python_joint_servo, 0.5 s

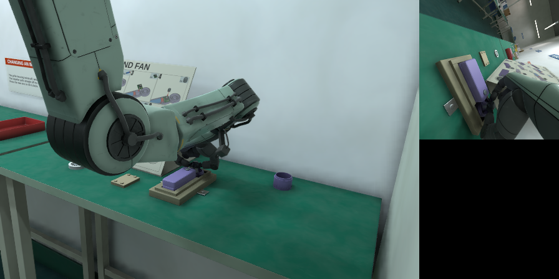R joints 2 8 88 44 -82 -118, 580 127 36, 49 12 -87, -25 97 -1, 18, tips 18 32 126, 23 84 129, 8 54 76, -13 52 68. Torso joints 751. Camera -90 -336 368, 80 51 -30, 55 -83 5
arm.servo_j([0.032, 0.134, 1.542, 0.761, -1.426, -2.052])
arm.gripper.move(0.018)
arm.move_thumb(0.018, 0.032, 0.126)
arm.move_index(0.023, 0.084, 0.129)
arm.move_middle(0.008, 0.054, 0.076)
arm.move_ring(-0.013, 0.052, 0.068)
torso.move(0.751)

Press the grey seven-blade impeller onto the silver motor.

arm.servo_j([0.019, 0.176, 1.543, 0.725, -1.515, -1.957])
arm.gripper.move(0.025)
arm.move_thumb(0.018, 0.026, 0.126)
arm.move_index(0.023, 0.086, 0.129)
arm.move_middle(0.008, 0.054, 0.075)
